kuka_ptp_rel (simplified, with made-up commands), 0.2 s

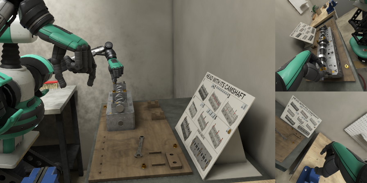R joints 108 87 -42 120 -81 108 -146, 349 -346 1215, 0 0 -100, 100 1 0, 30, tips 15 16 125, 15 78 126, 6 44 74, -10 40 66, -22 39 59. L joints 76 88 -53 64 124 -100 -84, 403 562 1011, 2 -5 -100, -38 92 -5, 4, tips 16 -32 124, 16 -57 125, 6 -45 63, -10 -43 56, -22 -42 51. Torso joints 218. Base. Camera 461 -945 1341, 5 97 -26, 100 -6 -5

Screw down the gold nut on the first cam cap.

R: PTP_REL {A1 -0.01, A2 -0.21, A3 0.00, A4 -0.20, A5 -0.14, A6 0.09, A7 -0.04}
R: GRIP(30.4)
L: PTP_REL {A1 1.62, A2 12.23, A3 -7.50, A4 15.46, A5 1.85, A6 21.37, A7 21.21}
L: GRIP(4.4)
L: SET_thumb({thumb_x 0.8, thumb_y 2.8, thumb_z 0.7})
L: SET_index({index_x 0.0, index_y -3.0, index_z 0.5})
L: SET_little({little_x -0.3, little_y -1.1, little_z -1.1})
